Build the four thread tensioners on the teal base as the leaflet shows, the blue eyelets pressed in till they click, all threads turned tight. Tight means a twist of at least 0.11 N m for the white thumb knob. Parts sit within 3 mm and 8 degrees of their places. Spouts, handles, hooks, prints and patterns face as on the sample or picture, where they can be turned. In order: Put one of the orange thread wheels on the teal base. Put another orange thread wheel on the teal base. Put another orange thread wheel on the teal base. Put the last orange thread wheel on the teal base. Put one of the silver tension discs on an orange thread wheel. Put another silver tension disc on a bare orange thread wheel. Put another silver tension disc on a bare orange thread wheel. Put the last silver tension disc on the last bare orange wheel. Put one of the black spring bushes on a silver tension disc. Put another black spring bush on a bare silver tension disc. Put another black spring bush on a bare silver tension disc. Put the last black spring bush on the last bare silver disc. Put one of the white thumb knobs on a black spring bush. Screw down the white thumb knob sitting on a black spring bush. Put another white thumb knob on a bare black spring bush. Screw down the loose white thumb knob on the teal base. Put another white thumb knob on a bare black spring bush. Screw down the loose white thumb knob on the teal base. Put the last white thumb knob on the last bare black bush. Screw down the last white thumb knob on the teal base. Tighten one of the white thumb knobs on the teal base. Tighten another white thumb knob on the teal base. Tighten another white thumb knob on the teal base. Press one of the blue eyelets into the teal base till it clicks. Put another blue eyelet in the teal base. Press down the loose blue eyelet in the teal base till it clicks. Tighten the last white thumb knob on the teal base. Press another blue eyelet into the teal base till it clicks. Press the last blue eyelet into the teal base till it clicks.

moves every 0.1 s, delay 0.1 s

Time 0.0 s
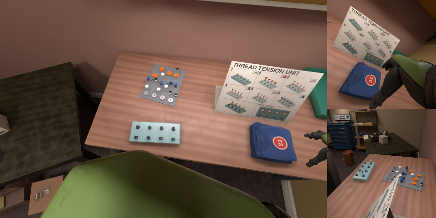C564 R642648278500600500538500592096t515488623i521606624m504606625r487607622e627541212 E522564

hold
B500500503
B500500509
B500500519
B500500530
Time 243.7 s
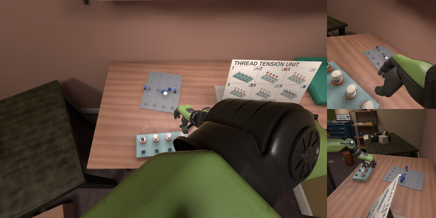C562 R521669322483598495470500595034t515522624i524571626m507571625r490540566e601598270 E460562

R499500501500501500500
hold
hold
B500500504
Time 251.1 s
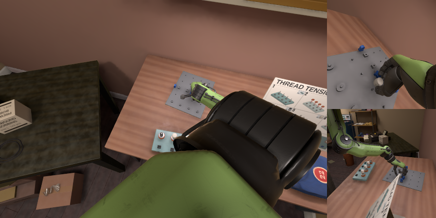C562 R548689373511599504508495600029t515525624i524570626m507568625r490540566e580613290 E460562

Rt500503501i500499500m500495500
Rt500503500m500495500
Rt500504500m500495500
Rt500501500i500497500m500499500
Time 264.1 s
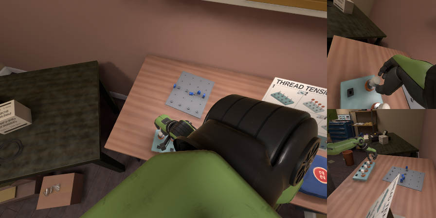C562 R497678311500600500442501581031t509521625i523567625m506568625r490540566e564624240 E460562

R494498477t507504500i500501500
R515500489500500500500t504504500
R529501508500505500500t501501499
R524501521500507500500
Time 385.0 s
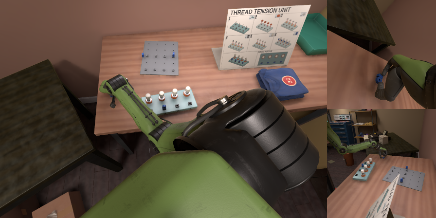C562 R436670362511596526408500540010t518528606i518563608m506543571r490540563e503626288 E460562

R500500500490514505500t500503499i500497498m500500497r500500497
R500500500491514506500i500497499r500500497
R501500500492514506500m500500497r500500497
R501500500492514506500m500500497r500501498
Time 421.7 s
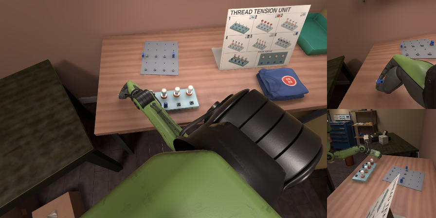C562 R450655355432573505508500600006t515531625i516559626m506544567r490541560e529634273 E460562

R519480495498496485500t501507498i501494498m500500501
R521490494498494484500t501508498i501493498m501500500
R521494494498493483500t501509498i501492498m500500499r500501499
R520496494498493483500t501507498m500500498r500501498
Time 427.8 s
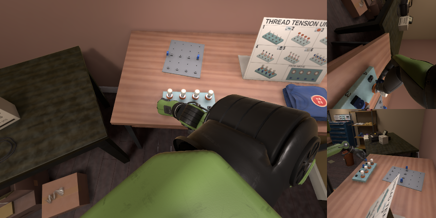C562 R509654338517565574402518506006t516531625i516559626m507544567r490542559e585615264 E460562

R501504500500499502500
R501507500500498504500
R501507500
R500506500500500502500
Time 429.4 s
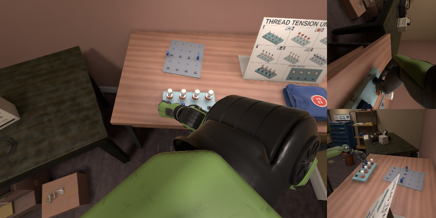C562 R509659338513565574401514505006t516531625i516559626m507544567r490542559e586614263 E460562

R500501500
hold
hold
hold
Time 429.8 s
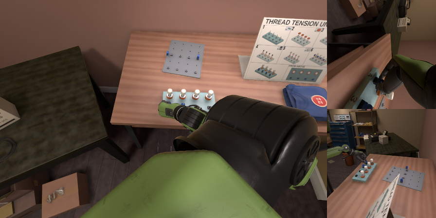C562 R509659338513565574401514505006t516531625i516559626m507544567r490542559e586614262 E460562

Rt500503499i500498499
Rt500499500i500499500
Rt500498500i500501500
Rt500497500i500503500
Rt500496500i499504500
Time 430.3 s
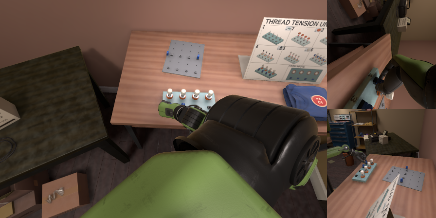C562 R509659338513565574401514505009t516528625i516561626m507544568r490542559e586614262 E460562

Rt500494500i499509500m500500502r500499502
Rt500497500m500499503r500499504
Rt499499500i500505500m500499504r500499505
Rm500499504
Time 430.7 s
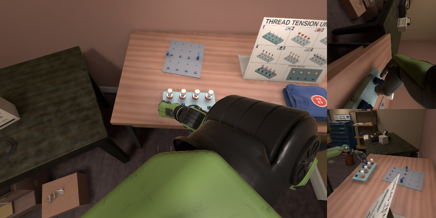C562 R509659338513565574401514505017t516524625i515569626m507544570r490541562e586614262 E460562

Rr500500502
Rm499500502r500500501
Rr500500501
R500496500
R500490500
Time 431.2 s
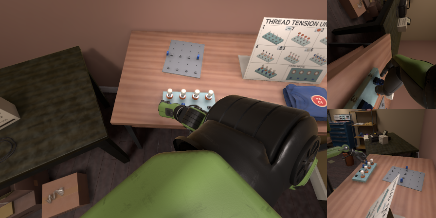C562 R509658338513565574401514505017t515524625i515570626m506543574r490540566e587613263 E460562

R499483500499502500500
R497477500497506500500
R495477501495511501500
R493484501493514502500
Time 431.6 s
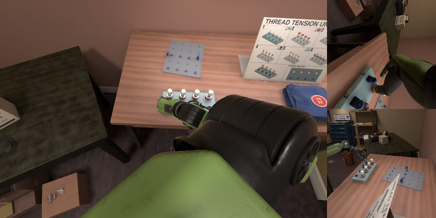C562 R508650338519569570402514513017t515524625i515570626m506543574r490540566e585614267 E460562

R492490501492515502500
R491493502491515503500
R492494502491515504500
R492494502491514505500
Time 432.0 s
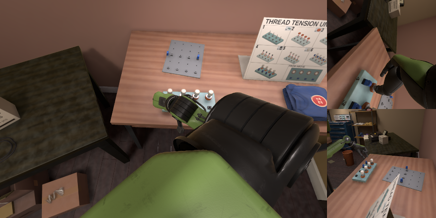C562 R505647338530578555406512533017t515524625i515570626m506543574r490540566e573623267 E460562

R493495502492514506500
R493495502492514506500
R493496502492514507500
R493496502493515507500
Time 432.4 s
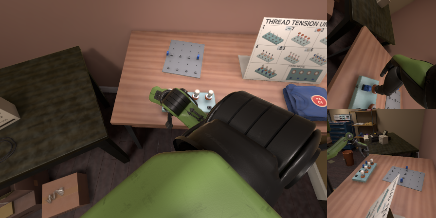C562 R502645338532586540413509549017t515524625i515570626m506543574r490540566e565627270 E460562

R494496502493515508500
R494497501494514508500
R494497501495514508500
R494497501495514509500
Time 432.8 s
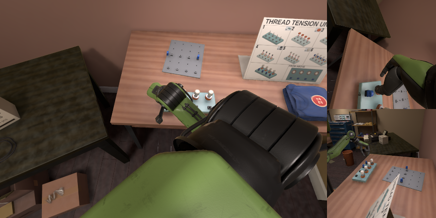C562 R499644338527593523427504568017t515524625i515570626m506543574r490540566e558629274 E460562

R494498501496513509500
R495498501497511508500
R497498500497509506500
R498498500498506504500
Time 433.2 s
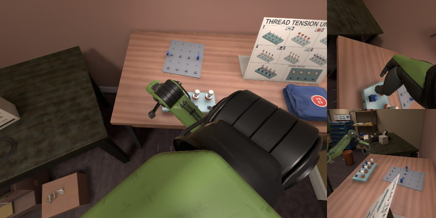C562 R497643338520597515439501579017t515524625i515570626m506543574r490540566e556630275 E460562

hold
hold
hold
B500500495
B500500481
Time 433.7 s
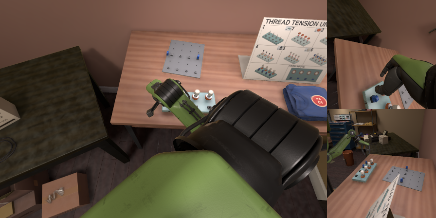C562 R496643338518598513442500581017t515524625i515570626m506543574r490540566e556630276 E460562

B500500463
B500500449
B500500443
R501500500 B500500446
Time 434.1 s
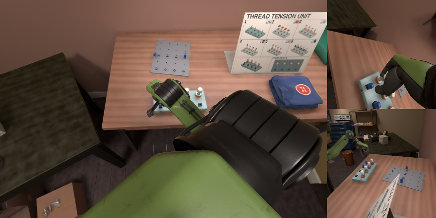C562 R496643338518597513441500581017t515524625i515570626m506543574r490540566e555630276 E460562

B500500458
B500500477
R499500500
R498500500
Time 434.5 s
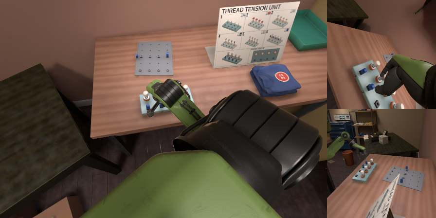C562 R497643338518598513441500581017t515524625i515570626m506543574r490540566e556630276 E460562

hold
hold
hold
R500500500499502501500t500503499i500497499
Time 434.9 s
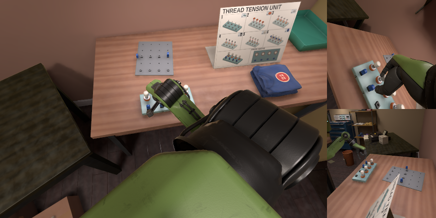C562 R496643338518598513441500581017t515524625i515570626m506543574r490540566e555630276 E460562

R499501500498504503500t500502500
R498502499497508506500i500498500
R497503499496512508500
R497503499496514510500
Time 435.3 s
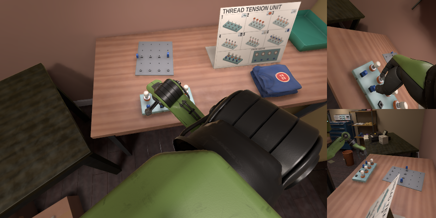C562 R496643337513599508449499586014t515526625i515568625m506543574r490540566e555630276 E460562

R497503498496514511500
R497504497497513511500
R497505497497513512500
R497504498498513513500
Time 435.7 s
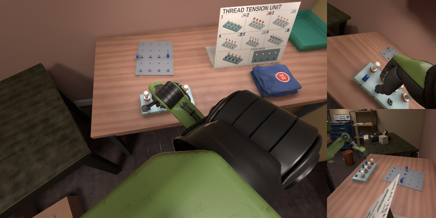C562 R493645336495600501471497596014t515526625i515568626m506543574r490540566e558629273 E460562

R497505497498512513500
R496506496498510514500
R496506496499509514500
R497506497500508513500
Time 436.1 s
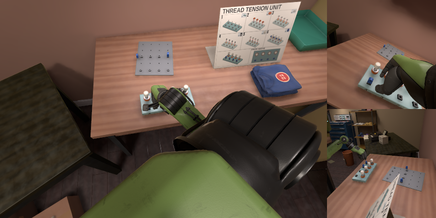C562 R491648335475597501487496599014t515526625i515568626m506543574r490540566e563628268 E460562

R497506497500506512500
R498506498500503509500
R499504499500502505500
hold
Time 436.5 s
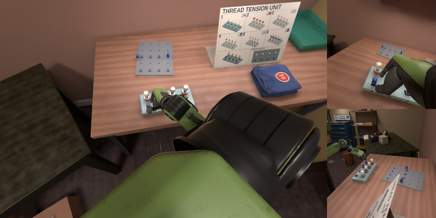C562 R490650334462593503494494600014t515526625i515568626m506543574r490540566e566626265 E460562

R500501500
hold
hold
R494504505
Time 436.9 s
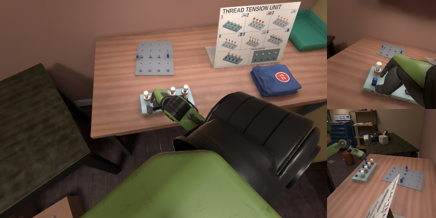C562 R490650334462592503495495600014t515526625i515568626m506543574r490540566e567626264 E460562

R489509510
R490511508500499500500
R494511503
R497509500500499500500
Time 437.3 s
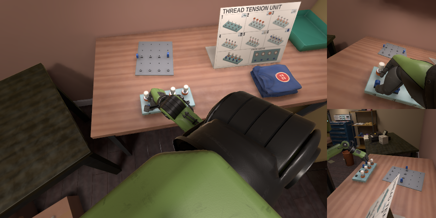C562 R486655337462592502494495600014t515526625i515568626m506543574r490540566e562628264 E460562

R497507500501499501500
R498505500501499500500
R498503500
R499502500500500500500
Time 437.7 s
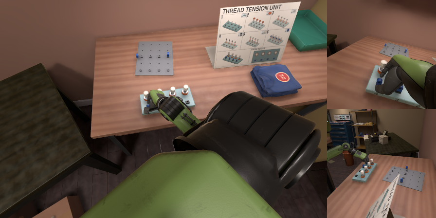C562 R485657337461592502492494600014t515526625i515568626m506543574r490540566e561629263 E460562

hold
hold
hold
Rt500506500i500494500
R500499500
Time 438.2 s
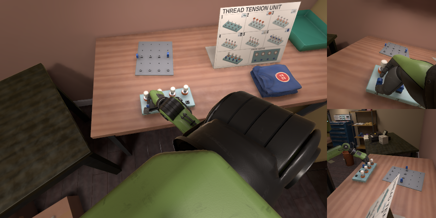C562 R485657337461592502492494600012t515527625i515567626m506543574r490540566e561629263 E460562

Rt500506500i500494500
Rt500505500i501493500
Rt500505500i501494500
Rt500505500i501493500
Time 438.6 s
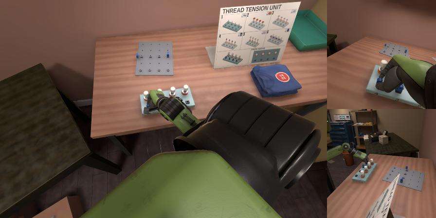C562 R485657337461592502492494600002t515534625i516559626m506543574r490540566e561629263 E460562

Rt499506500i500493500
Rt500504498i500495498
Rt501510496i502489495m500500498r500500498
Rt502517493i503484493m501500497r500500497
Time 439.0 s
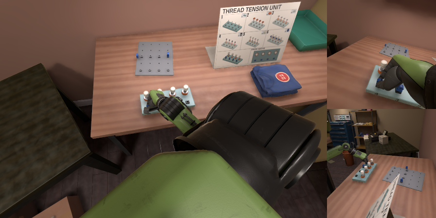C562 R485657337461592502492494600000t515536625i516555627m506543573r490540565e561629263 E460562

Rt502519493i503483492m501500497
Rm500500497r500500497
Rt502517494m500500497r500500497
Rm500500497
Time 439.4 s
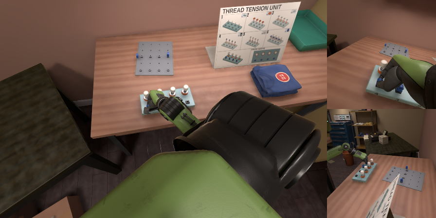C562 R485657337461592502492494600000t515537624i516555626m506543569r490540561e561629263 E460562

Rm500500497r500500497
hold
Ri503484493m500500497r500501497
hold
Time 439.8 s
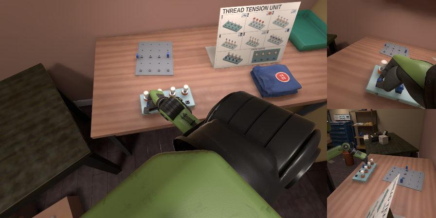C562 R485657337461592502492494600000t515537624i516555625m506543566r490541558e561629263 E460562

hold
Rm500501498r500501499
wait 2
R500503500500502503500t503523490i504478489r500501499
R501505499499504506500t504525490i505477489
R501507499t503525489
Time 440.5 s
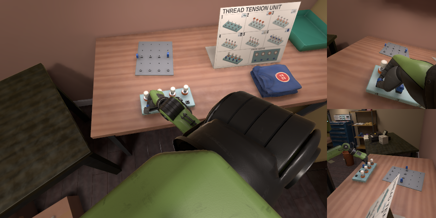C562 R485657337458591503494494600000t515538624i517555625m506545563r490543556e562628263 E460562

R501510500t503524490i504476488
R500513500500500500500
R501515501
R501516501
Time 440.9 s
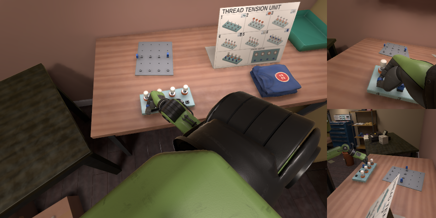C562 R484658338455589504495493600000t516539624i517555625m506545563r490543555e562628263 E460562

R501516501498500498500
R500516501t501520492i503478490
R500515501t501514494i502483493r500500501
R500510501t500512496i501486495m500500501r500499502
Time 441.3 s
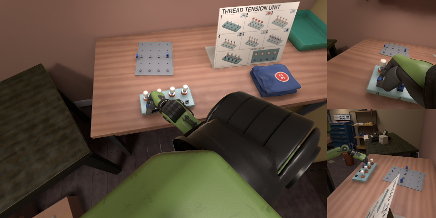C562 R484659338454589504495492600000t516539624i517556626m506545563r490543556e562628263 E460562

R500503501t500513495i502484494m500500502
R500500501498501499500t501515495i503482493r500499502
R500497501
R500496501t502517494i503481492
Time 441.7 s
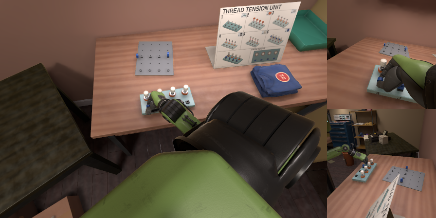C562 R485658337456590503496494600000t516538624i517556626m506544565r490542558e563628262 E460562

R499497500500500500500i502481492
R499496500t501519492i500480491
Rt501520492i498479490r500501499
Rt502522491i495478490m500500499
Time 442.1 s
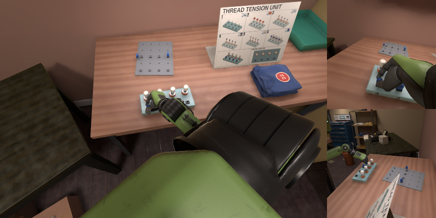C562 R485657337456590503497495600000t516537624i526555626m506545565r490542558e563628262 E460562

Rt503524490i496478489
R500498499t504519493i501482492
Rt502506498i503493498
Rt501499500i504501500m500500501
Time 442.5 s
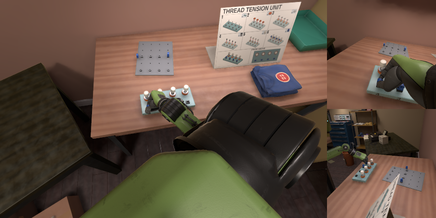C562 R485657337456590503496495600000t515537624i517554625m507545564r490543557e563628262 E460562

Rt500498500i503502500
Rt501497500i502503500
Rt501496500i501504500
Rt500489500i498512500m500499504r500498504
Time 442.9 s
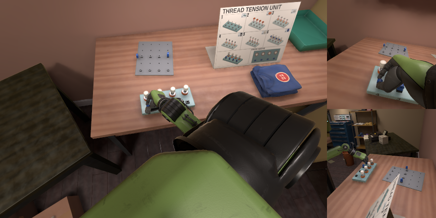C562 R485657337456590504496494600003t515534624i521558626m506545565r490543557e563628263 E460562

Rt500491500i497511500m500500506r500498506
Ri497507500m500500506r500498506
Ri497502500m500500505r500499504
Ri497500500r500500503
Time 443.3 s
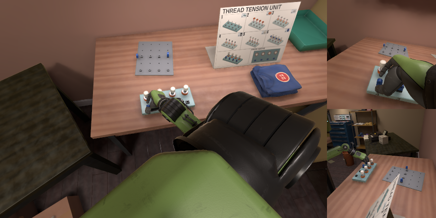C562 R485657337456590503496494600017t515524624i518569626m506544571r490540564e563628263 E460562

hold
R500499500
R500493500
R499485500500501499500
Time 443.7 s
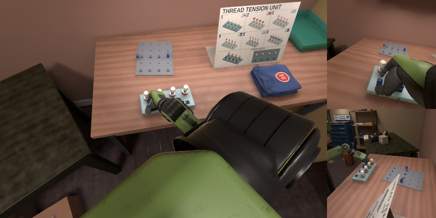C562 R485657337456590503496495600018t515524624i516569626m507544574r490540566e563628263 E460562

R498477503500499495500
R497473506500497490500
R495477509500494486500
R495485510501491485500
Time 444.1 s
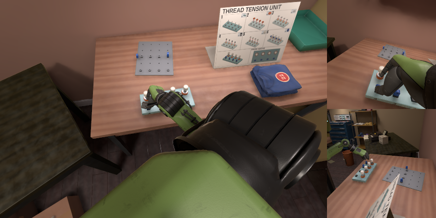C562 R484647339465594503493495600018t515524624i516569626m507544574r490541566e555630271 E460562

R495490509501489485500
R496493508501488486500m500500501
R496494508502487487500
R496495508503487488500
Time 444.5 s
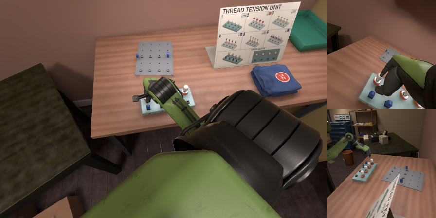C562 R483643342484599500478496598018t515524624i516569626m507544574r490541566e547632277 E460562

R496496507503486489500
R497496506504486489500
R497497506504485490500
R497497506504485490500
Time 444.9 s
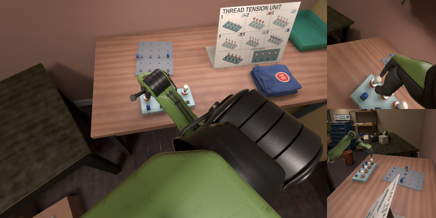C562 R483641345501600504458497591018t515524624i516569626m507544574r490541566e541632282 E460562

R497498505505485490500
R497498505506485491500
R497499504506485492500
R497500504506486492500
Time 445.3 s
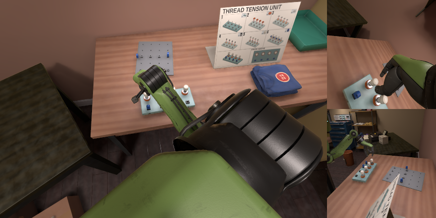C562 R482640349515598514436499577018t515524624i516569626m507544574r490541566e537632284 E460562

R498502504506487493500
R498504503506489495500
R499506502504493497500
R500506501502496498500
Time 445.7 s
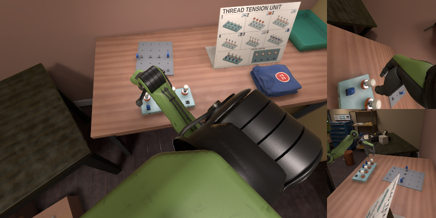C562 R481641351521594526423499564018t515524624i516569626m507544574r490541566e537632282 E460562

R500504500501498499500
hold
hold
hold
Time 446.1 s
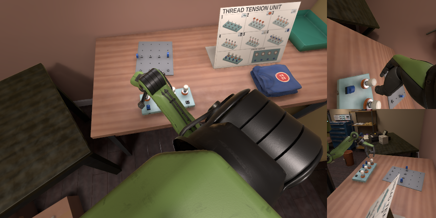C562 R481642351521594528421500562018t515524624i516569626m507544574r490541566e537632282 E460562

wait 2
Rt500497501i500506501m499500504
Rt499486502i500517502m499503521
Rt500473501i503526500m498525542
Rt500470498i507528497m499549544
Rt500478496i506520496m500556526
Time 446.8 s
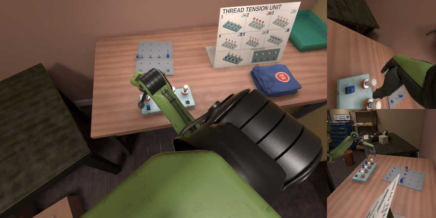C562 R481642351521594528421500562055t515504627i517591627m504556609r490541566e537632282 E460562

Rt500489497i505510498m502536507
Rm502518500
Rm501507500
hold
